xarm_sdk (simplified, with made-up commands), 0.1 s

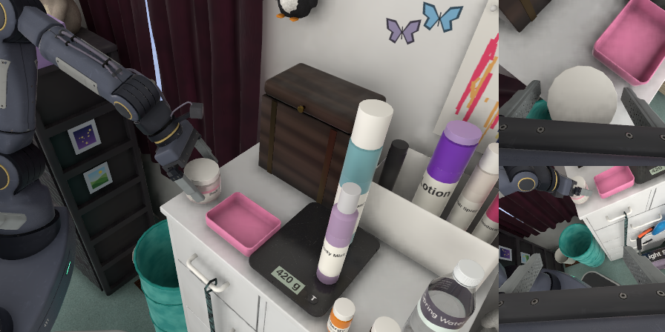R 278 -122 265, 43 55 -72, 54 -79 -27, 110. L 520 126 47, 55 -11 -83, -20 -98 0, 110. Camera 583 -484 609, 4 75 -66, 100 -3 2
right.set_servo_cartesian([278.0, -121.9, 264.9, -159.1, -39.8, 20.7])
right.set_gripper_position(850)
left.set_servo_cartesian([519.9, 126.1, 46.9, 179.8, -33.9, -11.3])
left.set_gripper_position(848)

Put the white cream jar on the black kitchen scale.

left.set_servo_cartesian([521.7, 125.8, 44.3, 179.9, -33.9, -11.4])
left.set_gripper_position(538)
